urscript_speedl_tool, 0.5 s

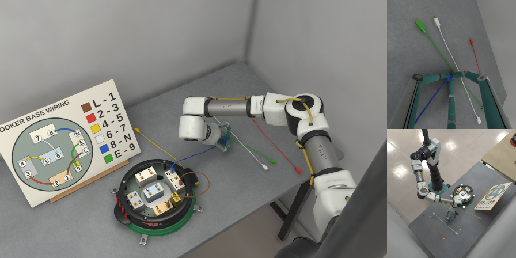R 144 1111 886, 48 75 47, 87 -33 -36, 11, tips 0 -12 200, 9 5 199, -11 7 201. Base. Camera 1127, 1 77 64, 100 -1 0

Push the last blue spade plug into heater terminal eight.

speedl(in_tool([0.014, 0.006, -0.007, -0.21, 0.38, 0.00]), a=5)
rq_move(245)
set_thumb([0.000, 0.005, -0.003])
set_index([0.000, 0.000, 0.000])
set_middle([0.004, -0.002, -0.003])
set_base([0.000, 0.000, 0.000])
